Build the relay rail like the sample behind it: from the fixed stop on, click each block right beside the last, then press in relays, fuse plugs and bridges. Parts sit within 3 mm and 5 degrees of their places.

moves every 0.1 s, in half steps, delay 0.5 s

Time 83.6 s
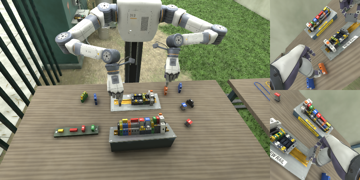C546 R490652381500600500520500402022t515520624i515570625m507544563r490541557l478541552e411614440 L553646409499600500507500600040t515491624i515416625m506457574r490460566l479461560e631601472

hold
hold
R503514499501502498500
R506526501
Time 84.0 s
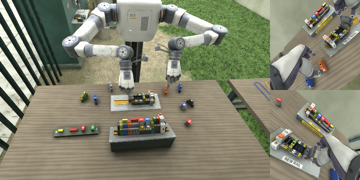C546 R498651386500600499512500401022t515520624i515570625m507545563r490543556l478542551e417615438 L554649410500600500507500600040t515491624i515416625m506457574r490460566l479461560e631602472

R506532501
R504530500
R502528501
R502524501
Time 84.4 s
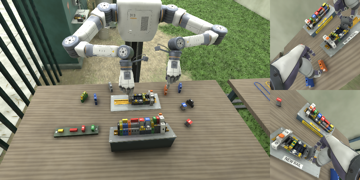C546 R498652385500600500511500401022t515520624i515570625m507545563r490543556l478542550e417615438 L554649409500600500507500600040t515491624i515416625m506457574r490460566l479461560e631602472

R500530500
R500540500
R498540499
R498540499
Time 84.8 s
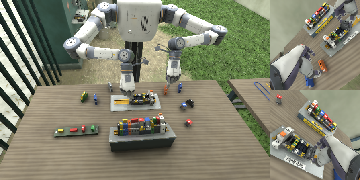C546 R500658386501600500511500401022t515520624i515570625m507545563r490543556l478542550e418618438 L554649409500600500507500600040t515491624i515416625m506457574r490460566l479461560e631602472

hold
hold
R497524501t501511499i502490498
R497510501t501504500i501497500e498494499
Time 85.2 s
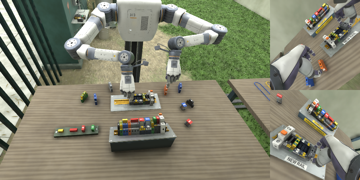C546 R500659386501600499511498401022t514520624i514569625m507545563r490543556l478542550e418619439 L554649410500600500507500600040t515491624i515416625m506457574r490460566l479461560e631602472

R498504499t500498500i500501500
R500502500t500497500i500503500
R499500502t500495500i500506500
R499494502t500488500i500516500m500499505r500498504l500498504
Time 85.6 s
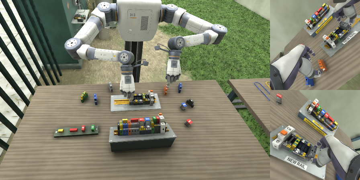C546 R500659386501600499511499401022t514520624i515570625m507545563r490543556l478542550e418619439 L554649410500600500507500600040t515491624i515416625m506457574r490460566l479461560e631602472

R496474502500498500500t500492500i500513500m500498507l500499503
R488454509500496500500m500498508r500498507l501498506
R458458531500488500500i500502500m500500506r500500504l501499503
R429474558500480500500r500500502l500500502
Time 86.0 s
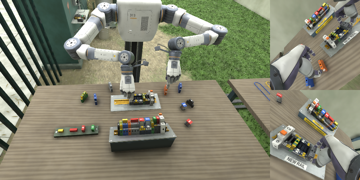C546 R500659386500600500511500401027t514516624i515572625m507545563r490543556l478542550e418618438 L554649410500600500507500600040t515491624i515416625m506457574r490460566l479461560e631602472

R410488570500474500500m500501502r500500502l500500502
R408492574502472501500r500500502e392474578
R413494569502474501500m500500501
R421496563500478500500r500500502l501500502
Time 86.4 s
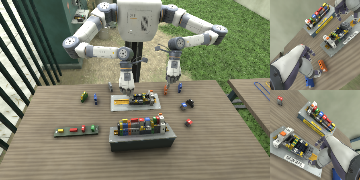C546 R496652389500600500515500401041t514508624i515585625m507543572r490541562l478539556e413615440 L555649409500600500507500600040t515491624i515416625m506457574r490460566l479461560e631602472

R442498547500482500500
R463498532502488501500
R482500515r500499501
hold
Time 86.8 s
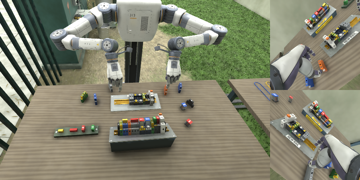C546 R475650405500600500535500406041t515508624i515585625m507544574r490541564l478539558e391611455 L554649409500600500507500600040t515491624i515416625m506457574r490460566l479461560e631602472

hold
hold
hold
R498518499t500506500i500494500
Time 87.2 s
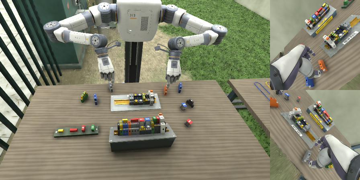C546 R468649411500600500541500409041t515508624i515585625m507543574r490541566l479539559e382607467 L554649410500600500507500600040t515491624i515416625m506457574r490460566l479461560e631602472

R497538501
R497548501500502500500
R497544501t500504500i500495500
R500532500i500495500
R500520500t500503500i500495500
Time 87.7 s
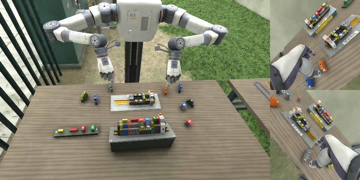C546 R468650411500600500541500409041t515508624i515585625m507543574r490540566l479539559e382608467 L554649409500600500507500600040t515491624i515416625m506457574r490460566l479461560e631602472

Rt500503500i500495500
R500504500t500504500i500495500
Ri500495500
Rt500504500i500495500
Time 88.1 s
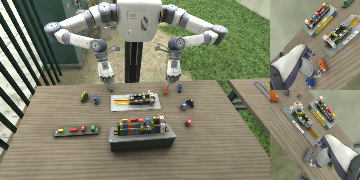C546 R468659411500600500541500409031t514515624i515578625m507543574r490540566l479539559e382611468 L554649409500600500507500600040t515491624i515416625m506457574r490460566l479461560e631602472

Rt501502500i501498500
Rt501507499i501493498m500500499r500500498l500500499
R502496501t501513498i502488497m500500497r500500497l500500497
R505478496t501514498i502487497
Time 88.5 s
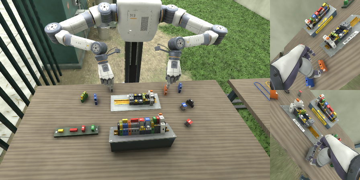C546 R468661411500600500541500409024t515518624i515572625m507543574r490540566l479539559e382611468 L554649409500600500507500600040t515491624i515416625m506457574r490460566l479461560e631602472

R514460488499504497500t501515497i502487497m500500497r500500497
R537462464500512500500i501486497m500500497r500500497l501501498
R562476441500520500500m500500497l501501498e566512418
R577486427500526500500m500500497r500500497l501501498 L501502498
